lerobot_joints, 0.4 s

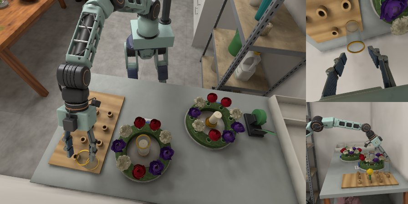R joints 39 57 31 51 -30 43 5, 769 -344 159, 53 -18 -83, 32 95 0, 69. Torso joints 341. Base. Camera 930 -136 716, -52 12 -85, 16 99 4
{"j1.pos": 39.3, "j2.pos": 57.3, "j3.pos": 31.2, "j4.pos": 50.8, "j5.pos": -29.7, "j6.pos": 43.2, "j7.pos": 5.4, "grip.pos": 50, "t1.pos": 341.2, "forward.pos": 0.0, "left.pos": 0.0, "turn_left.pos": 0.0}

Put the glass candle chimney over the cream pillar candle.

{"j1.pos": 38.6, "j2.pos": 59.6, "j3.pos": 29.6, "j4.pos": 52.0, "j5.pos": -30.5, "j6.pos": 39.2, "j7.pos": 6.4, "grip.pos": 50, "t1.pos": 341.2, "forward.pos": -0.1, "left.pos": 0.2, "turn_left.pos": 0.0}
